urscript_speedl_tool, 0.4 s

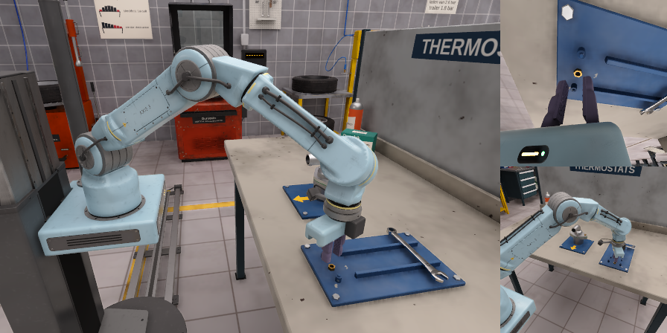R 175 389 480, 0 100 1, 81 -1 59, 24. Base. Camera 440, 0 39 92, 100 0 0

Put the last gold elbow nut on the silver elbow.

speedl(in_tool([-0.004, -0.004, 0.010, 0.00, 0.00, 0.00]), a=5)
rq_move(171)
set_base([0.000, 0.000, 0.000])
